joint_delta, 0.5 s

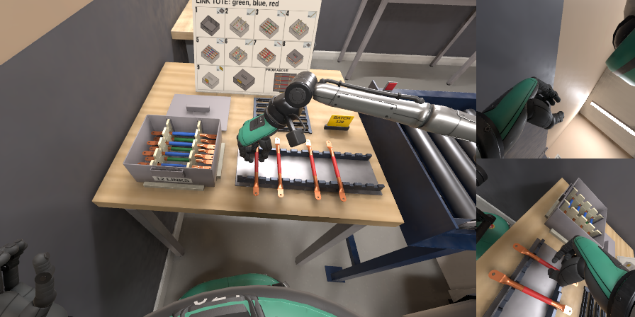R joints 69 54 -78 110 84 -62 -25, 425 -121 40, -4 -17 -98, 22 96 -17, 5, tips 15 33 124, 16 61 125, 6 44 74, -10 40 66, -21 39 60. L joints -56 17 -3 124 24 82 65, 205 245 193, 65 -45 61, -16 -87 -46, 21, tips 15 -29 124, 21 -64 126, 4 -65 125, -12 -65 122, -28 -67 110. Torso joints 280. Base. Head -10 49. Camera 114 -13 481, 58 -11 -81, -17 -99 1

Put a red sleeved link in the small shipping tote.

R487502495495490514497499t500499500i501500500m500500500r500500499l500500500 Lt500500500l500500500
